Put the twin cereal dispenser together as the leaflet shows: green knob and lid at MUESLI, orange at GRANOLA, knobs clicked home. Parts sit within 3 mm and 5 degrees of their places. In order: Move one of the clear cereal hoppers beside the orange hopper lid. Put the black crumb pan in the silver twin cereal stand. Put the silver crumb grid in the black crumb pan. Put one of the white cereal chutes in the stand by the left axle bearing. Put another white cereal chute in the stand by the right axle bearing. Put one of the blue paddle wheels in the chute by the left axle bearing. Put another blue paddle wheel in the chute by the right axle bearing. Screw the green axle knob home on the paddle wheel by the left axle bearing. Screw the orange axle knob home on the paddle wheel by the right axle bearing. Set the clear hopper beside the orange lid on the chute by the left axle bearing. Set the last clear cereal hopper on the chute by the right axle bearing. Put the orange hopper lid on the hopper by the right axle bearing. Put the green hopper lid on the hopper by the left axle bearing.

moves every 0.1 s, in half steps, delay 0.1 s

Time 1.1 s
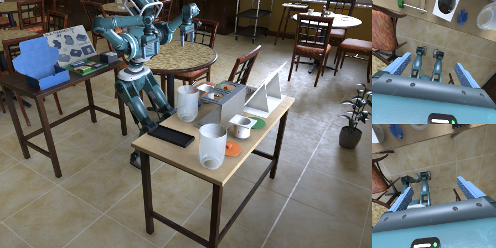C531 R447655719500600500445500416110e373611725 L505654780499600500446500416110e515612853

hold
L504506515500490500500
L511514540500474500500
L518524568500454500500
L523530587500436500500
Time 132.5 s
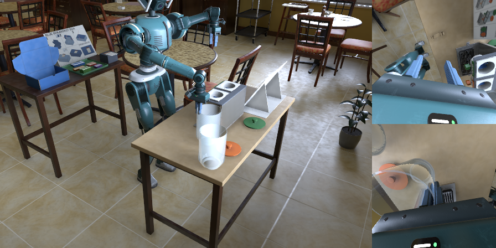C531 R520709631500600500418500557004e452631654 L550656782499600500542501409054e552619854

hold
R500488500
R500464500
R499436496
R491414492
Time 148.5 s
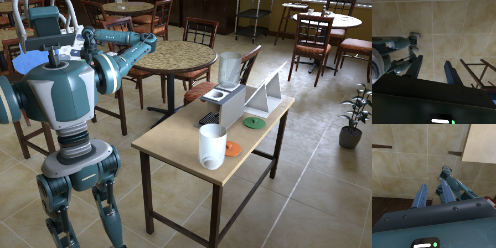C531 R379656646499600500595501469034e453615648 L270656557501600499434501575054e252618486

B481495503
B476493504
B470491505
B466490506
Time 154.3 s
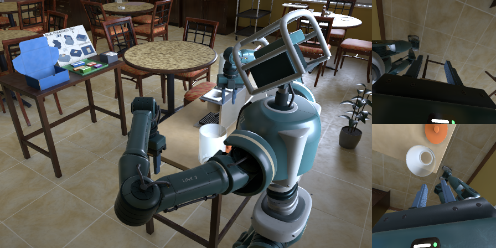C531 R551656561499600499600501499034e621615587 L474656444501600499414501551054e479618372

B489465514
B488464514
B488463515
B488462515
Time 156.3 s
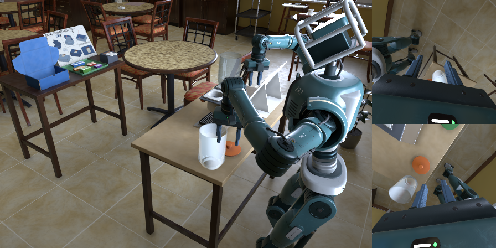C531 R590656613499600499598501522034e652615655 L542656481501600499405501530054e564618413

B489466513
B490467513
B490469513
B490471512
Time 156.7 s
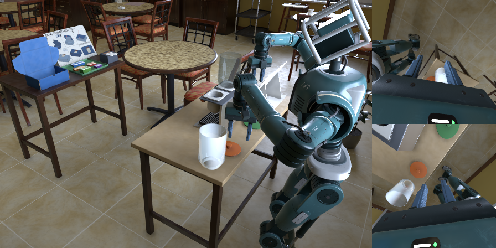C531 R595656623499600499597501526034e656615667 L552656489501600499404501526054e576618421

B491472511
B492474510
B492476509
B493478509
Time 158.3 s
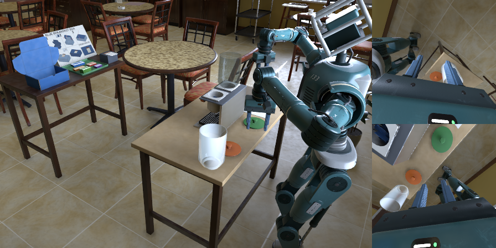C531 R603656640499600499595501532034e661615686 L570656503501600499402501520054e597618436

R484510482
R463520460
R445530437500498500500
R434536423500496500500
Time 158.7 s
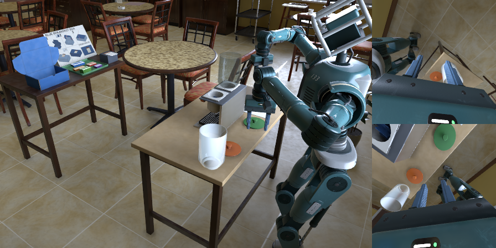C531 R597660632500600499595501532034e651611684 L570656503501600499402501520054e597618436

R427542418500496500500e391472456
R423544413500496500500
R424544410500494500500
R425542409498494501500
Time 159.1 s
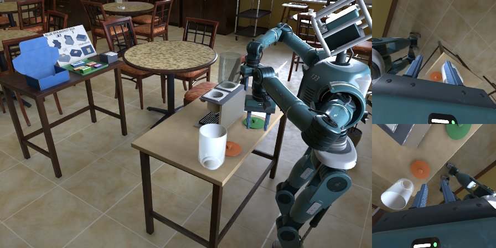C531 R581669615501600500593499536034e627607672 L570656503501600499402501520054e597618436

R427542408498494501500
R427544408500494503500e410510418
R425544409500494503500e418514412
R426546410500494500500e425524409
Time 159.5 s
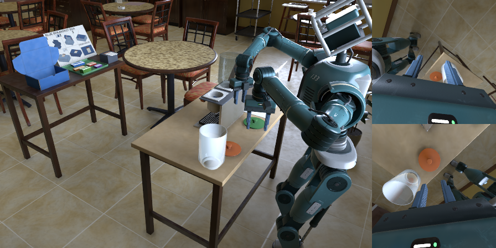C531 R565678595500600500592500539034e608610655 L570656503501600499402501520054e597618436

R430550415500494500500
R436550423
R451546442
R469538464
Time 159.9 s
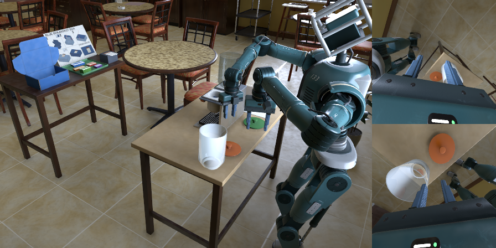C531 R553688579501600501591499542034e596617637 L570656503501600499402501520054e597618436

R484524482
R493512491
hold
hold
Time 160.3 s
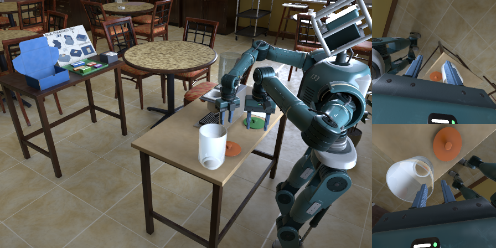C531 R550692577500600500591499542034e595620634 L570656503501600499402501520054e597618436

hold
R497516502
R496534501498498501500
R496546501
R496546501
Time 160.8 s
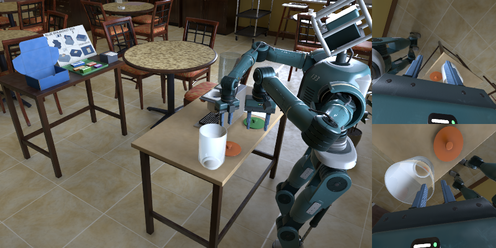C531 R550697577500600500591500543034e594623634 L570656503501600499402501520054e597618436

R498546501
R500544500
R500540500
R500532500
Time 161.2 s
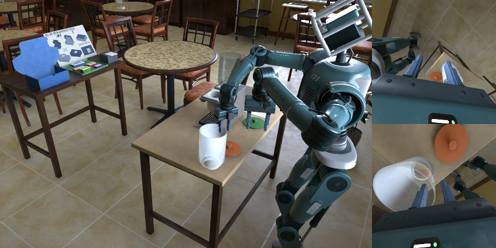C531 R550706577500600500590500543034e593628633 L570656503501600499402501520054e597618436

R500520500
hold
hold
hold
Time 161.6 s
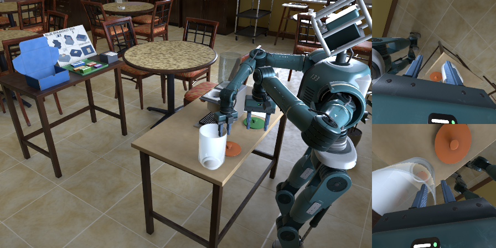C531 R549709577500600500591500543034e593630632 L570656503501600499402501520054e597618436

R500498500500500500466
hold
hold
hold
hold
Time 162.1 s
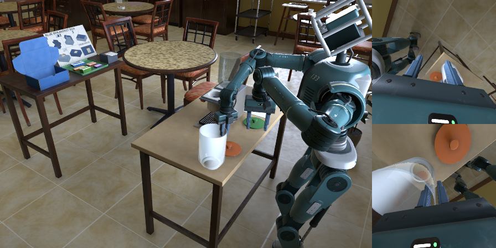C531 R549709577500600500591500543008e593630632 L570656503501600499402501520054e597618436

hold
R499490498
R500470500
R500448510
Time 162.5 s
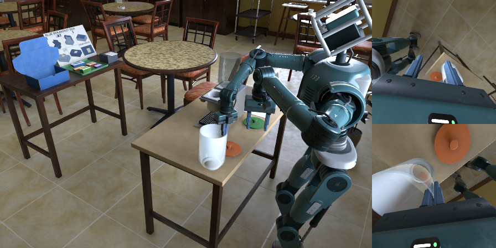C531 R550708577500600500591500543003e593629632 L570656503501600499402501520054e597618436

R501438527500500503500
R504430550500504503500e522452547
R506418569498510501500e532446559
R507408583498520501500
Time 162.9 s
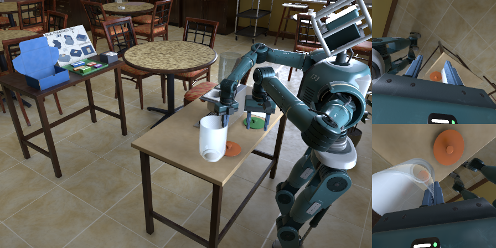C531 R550695584500600500591500541003e598619642 L570656503501600500402501520054e597618436

R508406588498530501500
R510406589500536500500
R508406591500540500500
R508404591501544502500
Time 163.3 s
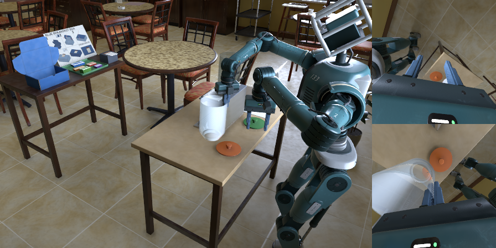C531 R552675603500600499598500520003e608610655 L570656504501600500402501520054e597618436

R510404589501548502500
R511406591500548503500e553460537
R512410593498548501500e553464535
R515422603498548501500e554474536
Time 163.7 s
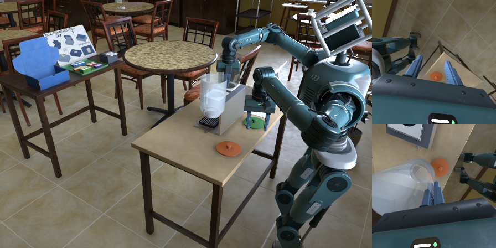C531 R555655622500600499599500486003e619602663 L570656503501600500402501520054e597618436

R520442612501546502500e555488538
R522468618501542502500e554500539
R521488616501538502500e550510537
R519506598501530502500e540514532
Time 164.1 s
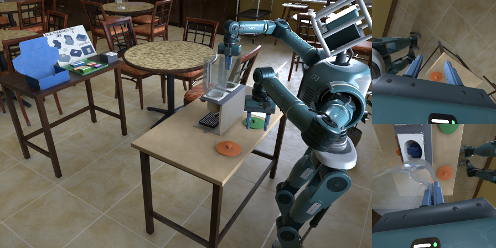C531 R559645645500600499589500455003e630601671 L570656503501600499402501520054e597618436

R513520564501520502500e527514522
R506522533501510502500
R501514514
R499504506
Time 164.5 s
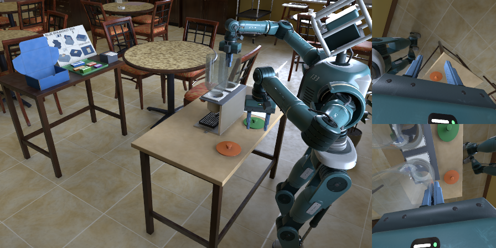C531 R561649658499600499582500443003e634604675 L570656504501600499402501520054e597618436

R501500502
hold
hold
hold
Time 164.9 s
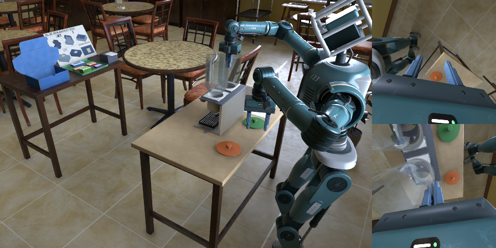C531 R561650658499600499582500443003e634604675 L570656504501600499402501520054e597618436

R501506502
R502514506
R502518506
R500518503
R500520500
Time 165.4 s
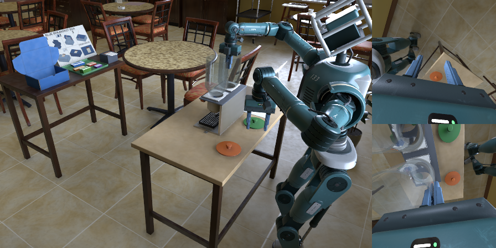C531 R562653659499600499582500443003e634606676 L570656504501600499402501520054e597618436

R500522500
R500520500
R500516500
R500508500
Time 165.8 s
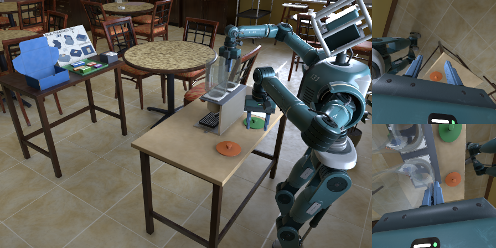C531 R561658659499600499582500443003e634607677 L570656504501600499402501520054e597618436

hold
hold
R500498500
hold
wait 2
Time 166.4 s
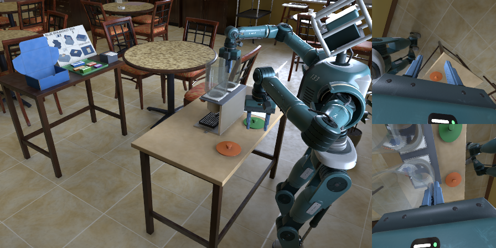C531 R562658659499600499582500443003e635607677 L570656503501600499402501520054e597618436

R500500500500500500521
hold
hold
hold
hold
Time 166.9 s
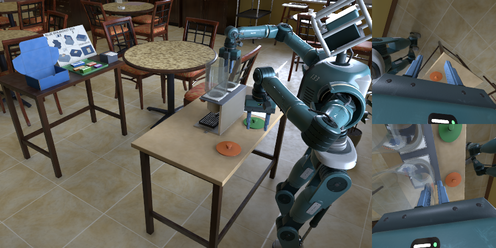C531 R562658659499600499582500443024e634607677 L570656503501600499402501520054e597618436

hold
R500498500
R500480500
R500454500
R500436500
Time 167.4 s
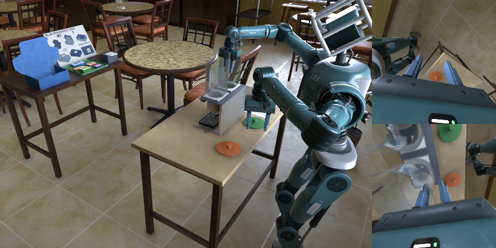C531 R562655659499600499582500443024e634606676 L570656504501600499402501520054e597618436

R502436499
R500454500
R500482500
hold
